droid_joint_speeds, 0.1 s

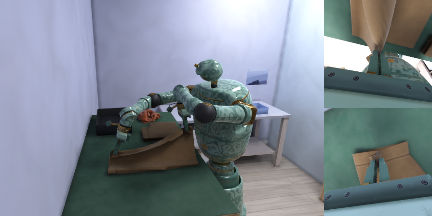R joints 103 1 -91 45 -133 89 -141, 723 -46 81, 36 -3 -93, -31 -95 -9, 8. L joints 115 13 -83 119 -109 122 -132, 328 28 171, -12 13 -98, -32 -94 -8, 4. Torso joints 213. Base. Camera 1032 1033 677, -45 -84 -30, -88 47 1

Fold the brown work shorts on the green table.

[-0.09, 0.28, 0.10, 0.39, -0.03, -0.21, 0.25, 0.93, -0.04, -0.37, -0.18, -0.21, -0.09, -0.02, 0.18, 1.00, 0.000, 0.000, 0.000, 0.00]
